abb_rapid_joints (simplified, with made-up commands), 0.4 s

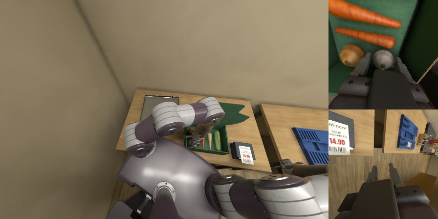R joints 48 10 41 116 -1 -28 -89, 341 -501 255, 45 -49 -75, 50 -56 66, 34. L joints -45 49 38 89 2 6 -25, 296 -45 38, -2 2 -100, -93 -37 1, 70. Torso joints 847. Base. Camera 1 31 887, 44 26 -86, 50 -87 0
T_ROB_R: MoveAbsJ [48.1,10.0,41.1,115.5,-0.6,-28.2,-89.4], v10, fine, tool0;
T_ROB_R: g_MoveTo 34.3;
T_ROB_L: MoveAbsJ [-44.6,48.8,37.9,88.8,1.6,5.9,-25.0], v10, fine, tool0;
T_ROB_L: g_MoveTo 69.9;
Set_torso [846.6];
Set_base [0.0,0.0,0.0];

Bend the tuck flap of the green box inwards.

T_ROB_L: MoveAbsJ [-44.7,31.0,35.7,101.6,0.2,11.5,-23.6], v300, fine, tool0;
Set_base [0.0,-0.2,0.0];
